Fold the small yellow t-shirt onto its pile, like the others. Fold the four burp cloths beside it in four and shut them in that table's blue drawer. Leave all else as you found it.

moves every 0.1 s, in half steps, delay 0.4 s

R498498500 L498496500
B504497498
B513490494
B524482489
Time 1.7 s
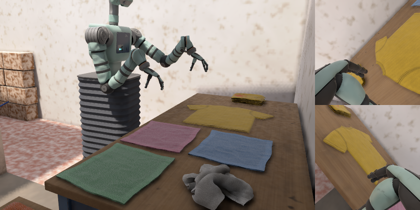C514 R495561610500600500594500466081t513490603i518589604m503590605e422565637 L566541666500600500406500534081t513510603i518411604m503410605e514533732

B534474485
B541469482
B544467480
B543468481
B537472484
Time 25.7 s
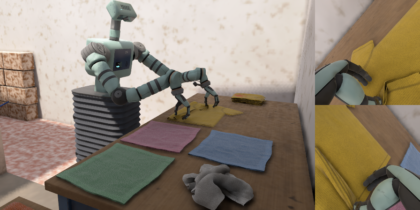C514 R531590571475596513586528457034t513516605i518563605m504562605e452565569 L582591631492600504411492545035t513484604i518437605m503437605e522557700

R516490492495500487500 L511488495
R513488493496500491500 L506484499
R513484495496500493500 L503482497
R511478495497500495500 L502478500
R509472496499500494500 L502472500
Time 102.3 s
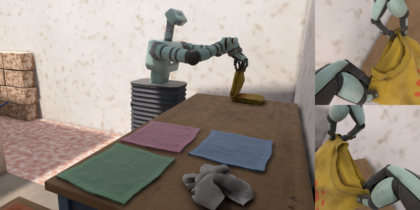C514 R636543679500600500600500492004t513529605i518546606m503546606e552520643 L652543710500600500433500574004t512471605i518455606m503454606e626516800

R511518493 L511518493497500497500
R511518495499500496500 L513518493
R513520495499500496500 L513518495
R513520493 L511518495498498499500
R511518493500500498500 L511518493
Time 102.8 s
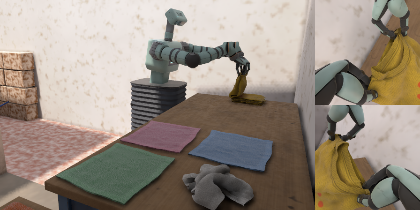C514 R640549677503600500600497492004t513529605i518546606m503546606e552524644 L655550708502600498433502575004t512471605i518455606m503454606e626520799

R511516495499502496500 L513518493498500499500
R513518495 L513518495497500497500
R511516493 L511516495
R509512494500502498500 L509512496500498498500
R507508496 L507508496
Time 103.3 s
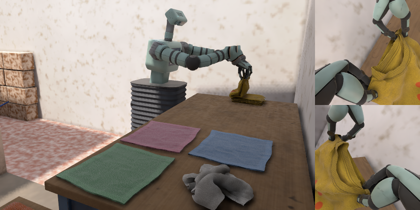C514 R644555675505600499600495492004t513529605i518546606m503546606e553528645 L659555706503600496433505574004t512471605i518455606m503454606e625524797

R504506499 L503504497
R500500500501500498500 L502500500
L498498500
hold
hold
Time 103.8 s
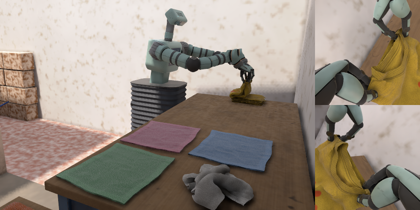C514 R648560673506600499599494491004t513529605i518546606m503546606e554530647 L663560705504600495432506573004t512471605i518455606m503454606e624527795

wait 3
R502502500 L502500500
R507506496 L508506498498500499500
R511510495500500498500t500503500 L511510495
R513512495499502496500 L513514495498498499500
R513516493 L513516495497498497500
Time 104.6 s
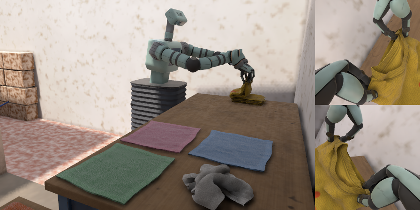C514 R648561673507600500599493491004t513529605i518546606m503546606e553531647 L664561704505600495432507573004t512471605i518455606m503454606e624527794

R513516493499500496500 L513514495
R513514495m500498499 L513514493
R513514495499502496500 L513514493497498497500
R513514493 L515514494
R513514493 L515514494
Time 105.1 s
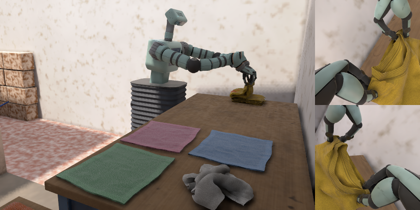C514 R652565671509600499599491490004t513529605i518546606m503546606e555532649 L667565703506600493432509573004t512471605i518455606m503454606e624530792

R513516495499500496500t500504499 L513514493498500499500
R513516493 L513514493497498497500
R513514493500502498500 L513514495
R513514495501502498500 L513514495
R513514493501502496500 L513514493497500497500
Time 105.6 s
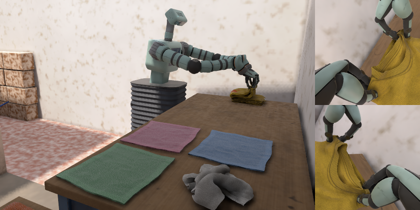C514 R656570669511599499599489489004t513529605i518546606m503546606e557534652 L672570700507599492431511572004t512471605i518455606m503454606e622532789

R513514493 L513514493497498497500
R513514493 L513516495
R513514493499502496500 L513516495500498498500
R513514495 L513514493497498497500
R513514493499502496500 L511514493
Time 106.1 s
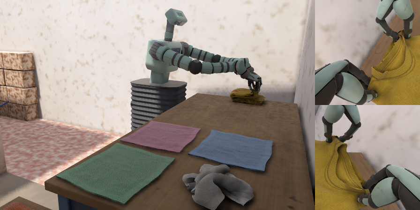C514 R661575667514599499598486488004t513529605i518546606m503546606e559535656 L677575698509599490431514571004t512471605i518455606m503454606e621534785

R511512495 L511514495500498498500i500502499
R507512496500502498500 L509512496500498498500
R503508497500502498500 L506508499498498499500
R501504498 L502504500498498499500
hold
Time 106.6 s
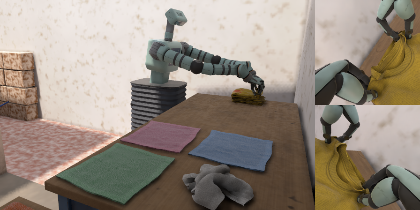C514 R666580664516599498598484487004t513529605i518546606m503546606e562535662 L681580696511599489430516570004t513471605i518455606m503454606e619535779

hold
R496496501500502498500 L496496501
hold
hold
hold
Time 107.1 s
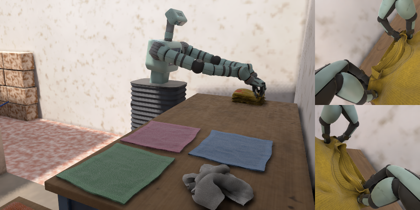C514 R668583663517599498598483486004t513529605i518546606m503546606e564535666 L683583695512599488429517569005t513471605i518455606m503454606e618535776

hold
hold
R495496503 L495496503
hold
R494496501
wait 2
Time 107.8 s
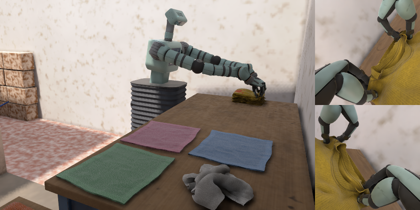C514 R668583663518598498597482486004t513529605i518546606m503546606e564535666 L683583695512598488429517569005t513471605i518455606m503454606e618535775

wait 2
Rt500503499m500499499 Lt500498500i500501500
Rt500498500i500504500m500504500 Lt500502500i500496500m500496500
Rt500492500i500511500m500511500 Lt500508500i500488500m500489500
Rt500489499i500514499m500514499 Lt500510500i500486500m500486500
Rt500489499 Lt500510500i500488500
Rt500494500m500506500 Lt500505500
Rt500497500
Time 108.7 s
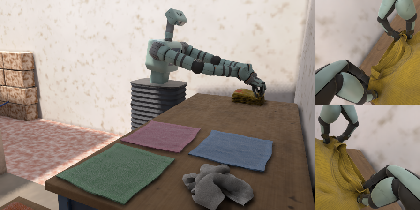C514 R668583663518598498597482485005t513529605i518547606m503547606e564535666 L683583695512598488429517569006t513472605i518454606m503453606e618535776

hold
hold
hold
hold
hold
hold
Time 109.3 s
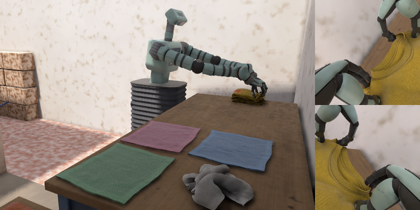C514 R668583663518598498597482485030t513518604i518561605m503560605e564535666 L683583695512598488429517569030t513482605i518439606m503439606e618535776

hold
R496494501500500498500 L498496500500498498500
R500490500499502496500 L502490500497496495500
R505486497498504492500 L505484497494496493500
R509486494497504488500 L509486496492498492500
R509490494498502486500 L511490495491498490500
R509492494498502486500 L511492495491498490500
R511490493497502486500 L511492495491498490500
R511490493496502484500 L512490497489498488500
R509490494498502484500 L512490497489498488500
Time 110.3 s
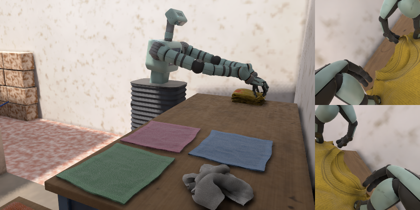C514 R670581662523597496596477484030t513518604i518561605m503560605e564535666 L686581694517597484429523566030t513482605i518439606m503439606e618535776

R505488497498502486500 L508490498491498490500
R501488498498502490500 L504488499494498491500
R498488499 L500486500
R494484500 L497484503
R492482502 L495482505
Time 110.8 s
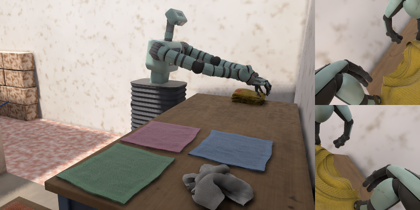C514 R675580660536593493591463483030t513518604i518561605m503560605e564535667 L690580692527593476430536562030t513482605i518439606m503439606e617536775

R492482502 L495482503
R492480500 L493480504
R490480502 L493480504
R488478503 L491480504
R488476503500500502500 L491476506502500501500
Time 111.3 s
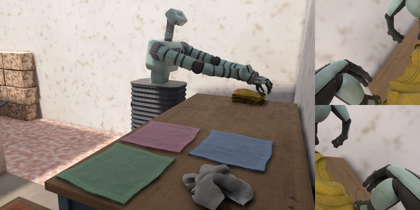C514 R676577659540591492590459482030t513518604i518561605m503560605e564535666 L692577692531591473431541560030t513482605i518439606m503439606e617536776

R486476503 L489474507
R485476506500500502500 L487474507500500502500
R484478504500500502500 L488478509500500502500
R486480503500500502500 L487480507502500501500
R489482505500500502500 L489482505
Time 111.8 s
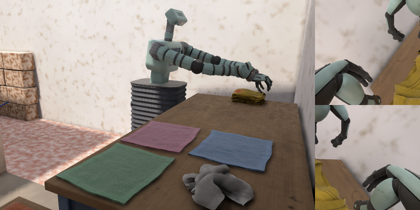C514 R675572659539592492590460482030t513518604i518561605m503560605e562535662 L691572692530592474431540561030t513482605i518439606m503439606e619535778

R491486504500500502500 L491486504500500502500
hold
hold
R496496501
hold
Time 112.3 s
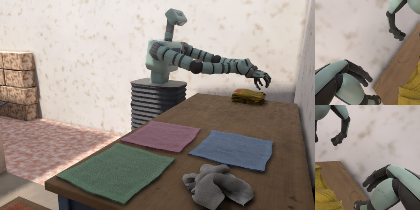C514 R672567660537592492591462482030t513518604i518561605m503560605e560535658 L689567694529592475430538561030t513482605i518439606m503439606e620534782

R492492502500500502500 L493492504502500501500
R480484503501500506500 L483484513505500505500
R467476506503500512500 L472474521506500509500
R453468510502500518500 L464468530509500512500e511480528
R445464512503500520500e484482469 L460464537512500515500
R441468511504500517500e481482468 L456466540514500515500
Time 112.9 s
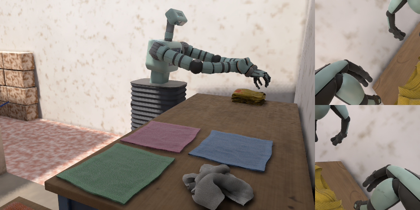C514 R671566660536593493591464482030t513518604i518561605m503560605e560534658 L688566695527593477430536561030t513482605i518439606m503439606e621534783

R440474509504500517500e482488471 L455474540514500513500
R440478509504500517500 L455478540512500514500
R438484509504500517500 L455486540510500514500
R438488509504500516500 L455488542509500512500
R438492509502502514500 L455490542509498510500
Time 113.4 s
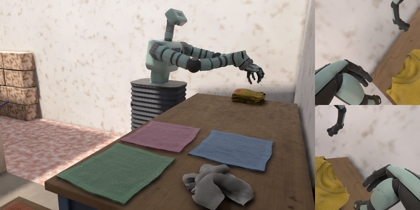C514 R659559663523597495595477481030t513518604i518561605m503560605e555532649 L679559703517597485427523564030t513482605i518439606m503439606e624530792

R436492508501504512500 L454492545509496510500
R436494508503504512500 L454494545507496511500
R442496508503504512500 L458494539506496509500
R452496506502504510500 L465496534506496507500
R462498505 L473498525503496505500
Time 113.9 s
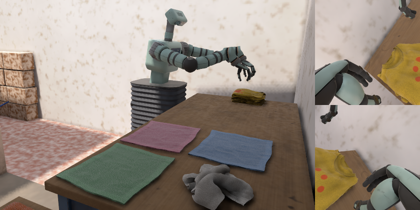C514 R640555666508600498597492479030t513518604i518561605m503560605e548530642 L665555716506600495424508565030t513482605i518439606m503439606e625527803

R474498503501502504500 L482498517503498503500
R486498502 L490496509
hold
hold
L498498500
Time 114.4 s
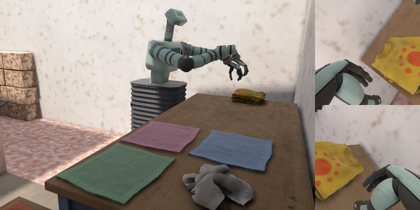C514 R628555667501600499597499476030t513518604i518561605m503560605e542529636 L656555725501600499422501562030t513482605i518439606m503439606e624525812

hold
hold
R500496500
L500498500
hold
hold
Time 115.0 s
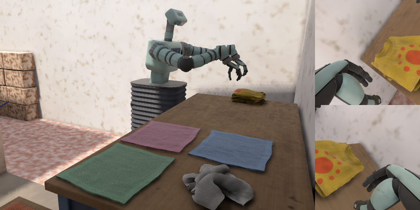C514 R626555667500600500597500476030t513518604i518561605m503560605e541529635 L655555726500600500422500562030t513482605i518439606m503439606e624524813

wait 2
B500496500
B499490500
R497498497 B499485500
L492494494 B498480500
B498475500
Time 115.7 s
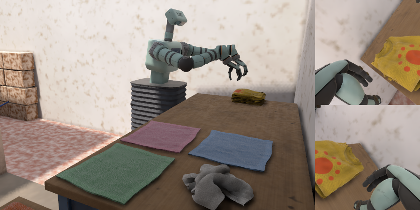C514 R626555667500600500597500476030t513518604i518561605m503560605e541529635 L655555725500600500422500562030t513482605i518439606m503439606e624524813

B498469499
B497464499
B496460500
B496456500
B496451499
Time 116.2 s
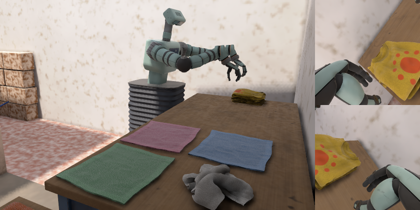C514 R622555659500600500597500476030t513518604i518561605m503560605e536529627 L650555718500600500422500562030t513482605i518439606m503439606e620524805

B496447499
B496444499
B495441499
B495438499
B495435500
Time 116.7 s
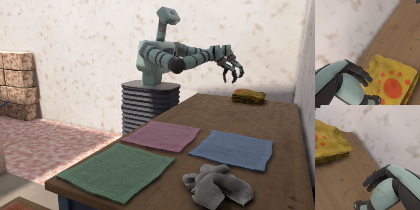C514 R610555639500600499597500475030t513518604i518561605m503560605e524529607 L638555698500600500422500562030t513482605i518439606m503439606e608524785

B495432500
B494430499
B494430499
B494429499
B494428499
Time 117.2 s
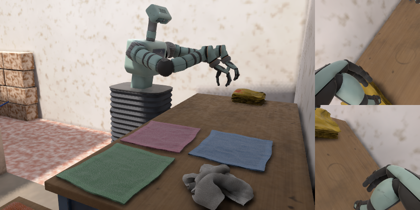C514 R592555610500600499597500475030t513518604i518561605m503560605e507529578 L621555668500600500422500562030t513482605i518439606m503439606e590524755

B494428499
B494428499
B494428499
B495430499
B495431499
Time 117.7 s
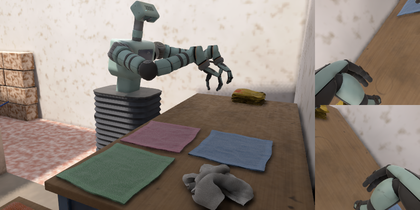C514 R571555576500600500597500475030t513518604i518561605m503560605e485529544 L600555634500600500422500563030t513482605i518439606m503439606e570524721

B495433499
B495436499
B495439499
B495441500
B495444500
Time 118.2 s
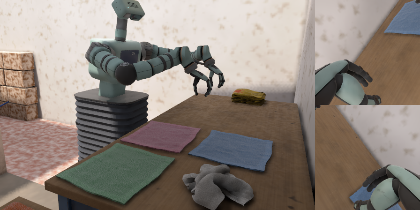C514 R550555541500600500597500475030t513518604i518561605m503560605e464529510 L579555599500600500422500563030t513482605i518439606m503439606e549524687

B495448499
B496452499
B497456500
B497461500
B497466499
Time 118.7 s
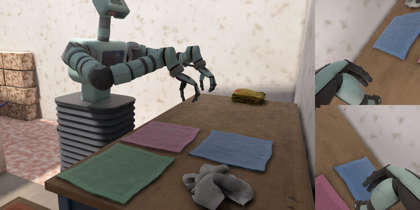C514 R532555512500600500597500474030t513518604i518561605m503560605e446529481 L561555570500600500422500563030t513482605i518439606m503439606e532524657

B498471499
B498476500
B498480500
B499486500
R499496504 B500492500
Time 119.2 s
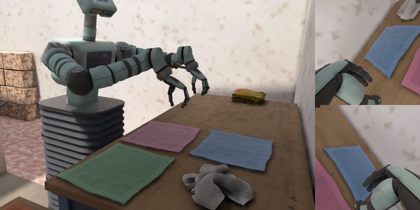C514 R519555491500600500597500474030t513518604i518561605m503560605e433529461 L549555549500600500423500563030t513482605i518439606m503439606e519524637

B500497500
hold
hold
hold
hold
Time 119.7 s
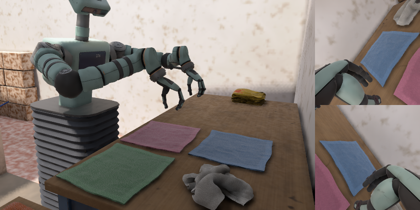C514 R514555483500600500597500474030t513518604i518561605m503560605e428529453 L543555540500600500423500563030t513482605i518439606m503439606e514524629

hold
hold
hold
R501508496t500498500i500502500m500502500 L500508498t500501500i500499500m500499500
R506522490500500498500 L500522492500496498500t500502500i500498500m500498500
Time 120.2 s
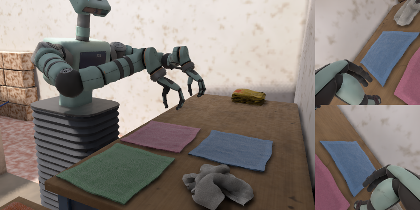C514 R514555483500600500597500474030t513518604i518561605m503560605e428529453 L544555541500600500423500563030t513482605i518439606m503439606e514524629

R509536485500502498500 L501536487498494499500
R510546481500504498500 L502546485498494499500
R510550483499502496500 L504550484500494498500
R509550485499502496500 L503548487498494499500
R505550486500504498500 L501550489498494499500
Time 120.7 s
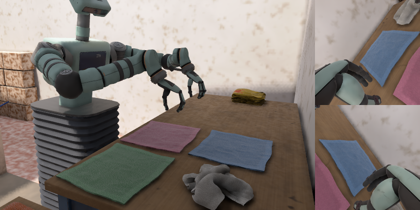C514 R515558482500600499597500474032t513517604i518562605m503562606e428530453 L544558540501600500422500562031t513482605i518439606m503439606e514526628

R503550489500506498500 L500552492500494498500
R504550493500506498500 L502550493500492498500
R502552493500506500500 L500550494500492498500
R501546496500506500500 L501546496500494500500
R499540496 L501540498500496500500
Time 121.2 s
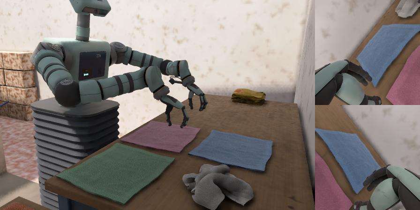C514 R518572477502600499596498471034t513516604i518563605m503562606e426538455 L545572536501600499419502558034t512484605i518437606m503437606e512534624

R500530498500504498500 L498530499500496498500
R498522500 L498524500
R499520502500502500500 L498522500500498500500
R498522500 L498522500
R498518500 L498518500
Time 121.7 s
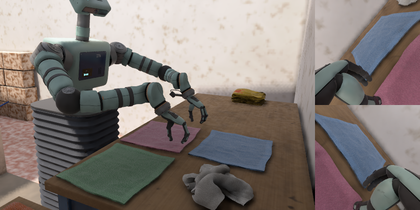C514 R519586475502600499594498466034t513516604i518563605m503562606e425545458 L546586534502600499415502553034t512484605i518437606m503437606e510542621

R498514500 L498512500
R498508500 L498508500
R499504502 L498504500
hold
R498504500
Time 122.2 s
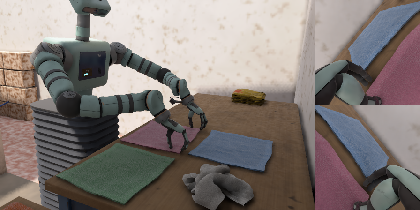C514 R519593475502600499593498465034t513516604i518563605m503562606e425548459 L546593534502600499414502551034t512484605i518437606m503437606e508545620

L500502500
Lt500501500
Rt501502500i499498500m500497499 L498502500t500497500i500504500m500504500
Rt501504500i499496500m500494499 Lt500495500i500507499m500506499
Rm500495500 Lm500506499
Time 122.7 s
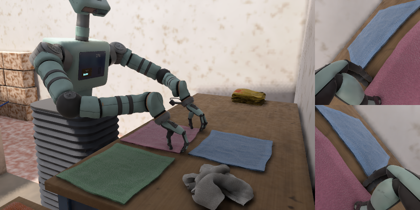C514 R519594475502600499594498465033t512517604i518563605m503562606e425549460 L546594534502600499414502551034t512483605i518437606m503437606e508546619

Ri500496500m500496500 Lt500495500i500506500m500506500
Rt501504500i500496500m500496500 Lt500495500i500504500m500505500
Ri500496500m500495500 Lt500495500i500504500m500505500
Rt501500500i500496500 Lt501494500i500505500m500506500
Ri500496500m500496500 Lt501494500i500505500m500505500
Ri500496500m500495500 Lt501493500i500505500m500505500
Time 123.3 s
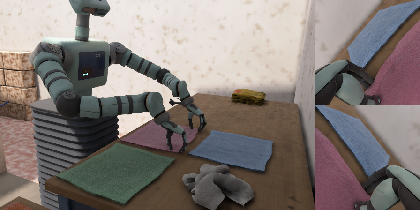C514 R519594475502600499594498465028t512518604i517559605m503558605e425549460 L546594534502600499414502551026t512482605i518444605m503443605e508546619

Ri500496500m500495500 Lt500493500
Ri500495500 Lt500492499
Ri500495500 Lt501491498i500504499m501503499
Rt502516497i500492497m501496498 Lt502478492i499513495m501508497
Rt503531490i499483492m501491496 Lt504470486i498519491m501511495
